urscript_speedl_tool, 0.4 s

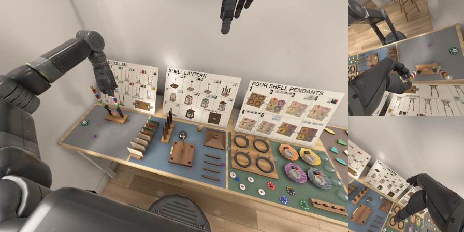R 116 77 348, 0 100 0, 25 0 97, 96, tips 15 -12 123, 21 106 124, 4 106 125, -13 107 122, -28 104 102. L -324 402 520, -9 87 49, -17 -50 85, 10, tips 16 -34 125, 24 -58 125, 6 -59 125, -10 -43 56, -22 -42 51. Base. Head 15 49. Camera 656, 0 76 65, 100 0 0

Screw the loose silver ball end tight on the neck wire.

speedl(in_tool([0.000, 0.000, 0.000, 0.00, 0.00, 0.00]), a=5) # right
rq_move(0) # right
set_thumb([0.000, 0.000, 0.000]) # right
set_index([0.000, 0.000, 0.000]) # right
set_middle([0.000, 0.000, 0.000]) # right
set_ring([0.000, 0.000, 0.000]) # right
set_little([0.000, 0.000, 0.000]) # right
speedl(in_tool([-0.002, 0.002, 0.000, -0.02, 0.52, -0.92]), a=5) # left
rq_move(212) # left
set_thumb([0.001, 0.009, 0.001]) # left
set_index([0.001, -0.009, 0.001]) # left
set_middle([0.000, -0.007, 0.000]) # left
set_ring([0.000, 0.000, 0.000]) # left
set_little([0.000, 0.000, 0.000]) # left
set_base([0.000, 0.000, 0.000])
set_head([0.00, 0.00])
